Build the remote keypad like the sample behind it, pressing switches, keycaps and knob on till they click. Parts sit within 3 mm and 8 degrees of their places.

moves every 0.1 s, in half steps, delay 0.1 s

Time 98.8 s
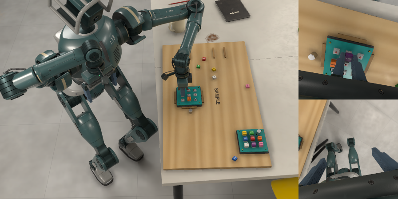C550 R438779490501600500425501433110e367738466 L517859553501600499501501600016e536788624

L502504499
L500508500
L500512500
L500516500
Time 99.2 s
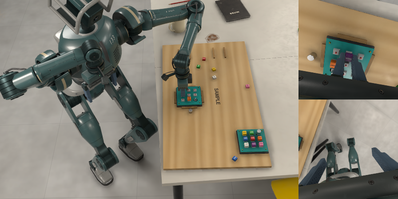C550 R438779490501600500425501433110e367738466 L518861553501600500501500600016e537789624

L500518500
L500524500
L500532500501500502500
hold
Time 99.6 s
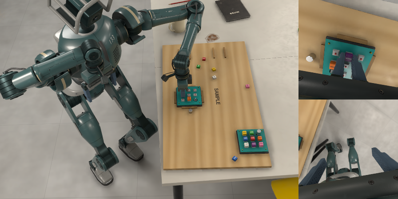C550 R437779490501600500426501433110e367738466 L518861553501600499501501600017e537789623

hold
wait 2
L500516500
L500504500499500503510
L499502498499500503505
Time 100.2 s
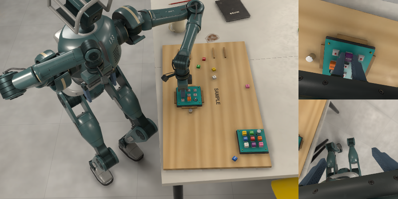C550 R438779490501600500425501433110e367739466 L518861553500600500501500600017e537790624

hold
L500498500
L500494500
L500480500
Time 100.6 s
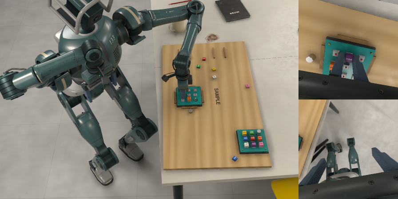C550 R438779490501600500425501433110e367738466 L518861552500600499501501600021e536789624

L503468503499500498507
L521474515500496500500
L540490528500492500500
L560498544500486500500
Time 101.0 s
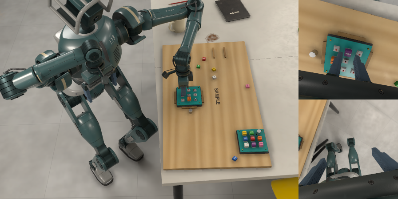C550 R438779490501600500425501433110e367738466 L521856555500600499499501600028e535788629

L575500553500482500500
L584500560501478502500
L588500563503476501500
L588502565502476499500
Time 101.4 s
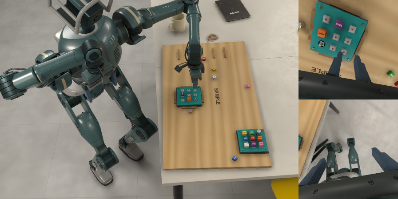C550 R438779490501600500425501433110e367738466 L537856567499600499484501599028e529788642

L588502563500476500500
L579506558500478500500
L566512548500484500500
L546520531
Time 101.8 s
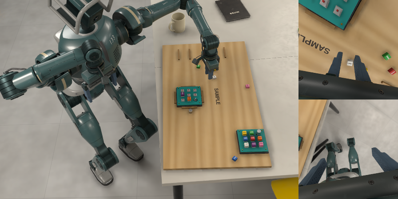C550 R438779490501600500425501433110e367738466 L555857580499600500468500595028e525787648

L524526516502496499500
L509518507
hold
hold
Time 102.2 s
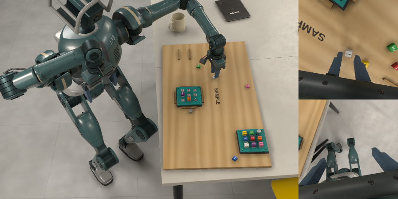C550 R438779490501600500425501433110e367738466 L560861584499600500465500594028e525788648

hold
L499514498499502498496
L499528498
L500528500500502500500
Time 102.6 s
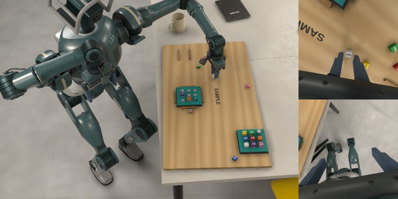C550 R438779490501600500425501433110e367738466 L560864584500600500466500594024e525788647

L502520499
L500510500
L500504500
hold
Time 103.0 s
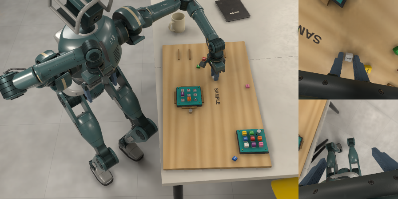C550 R438779490501600500425501433110e367738466 L560867584500600500466500594024e526788647

L500500500500500500475
hold
hold
hold
hold
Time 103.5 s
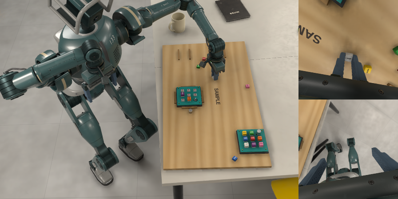C550 R438779490501600500425501433110e367738466 L560867584500600500466500594016e526788647

hold
L500478500
L497458499500506500500
L483456492500538500500
L470464485500572500500
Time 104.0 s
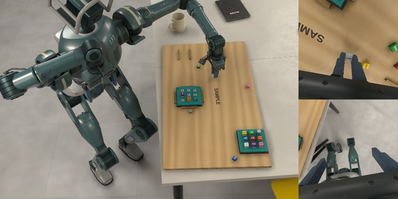C550 R438779490501600500425501433110e367738466 L559860583500600500478500597016e525788648

L461476480500590500500
L458486477500596500500
L458494477500598500500
L460498478500600500500
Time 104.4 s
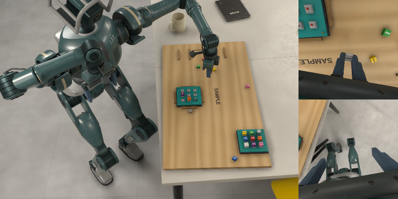C550 R438779490501600500425501433110e367738466 L550856578500600500547500588016e525787648

L461500480500600500500
L462502482500598500500
Re500500500 L462502482500598500500e507494491
L463500479500600500500
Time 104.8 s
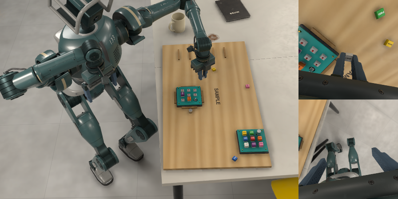C550 R438779490501600500425501433110e367738466 L541856574500600500594500534016e526787646

L465498478498602501500
L462502482501600502500
L461500480500598500500
L461500480500598500500
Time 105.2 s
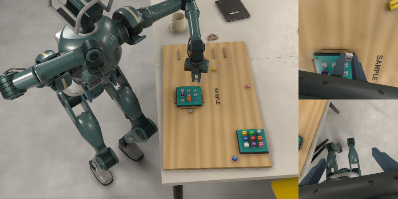C550 R438779490501600500425501433110e367738466 L533856569500600499591500459016e528787643

L461500480500598500500
L458500479501600502500
L455502476501600502500
L454504474500594500500e518496466
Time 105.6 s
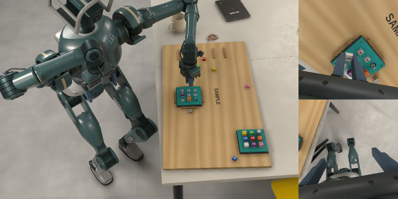C550 R438779490501600500425501433110e367738466 L524856564499600500539500408016e531788638

L458510479500574500500
L466516482500550500500
L479514492501526502500
L495504498500508500500
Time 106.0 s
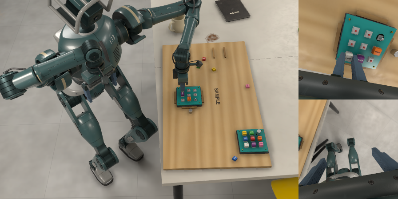C550 R438779490501600500425501433110e367738466 L517859560499600500499500400016e534788632

hold
hold
L500502500500498500500
L498504501
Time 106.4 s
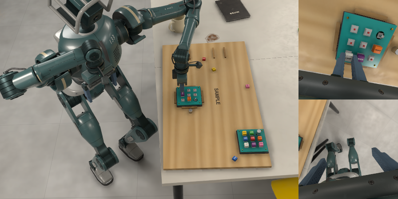C550 R438779490501600500425501433110e367738466 L517859560499600500499500400016e534788632

L498508501
L500510500
L502514499
L500518500
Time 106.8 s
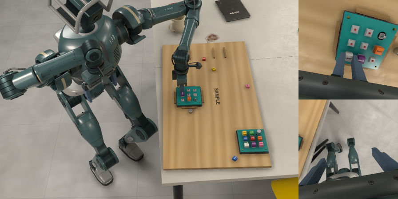C550 R438779490501600500425501433110e367738466 L517861560499600500499500400016e534789631

L500524500
L500530500
L500530500
hold
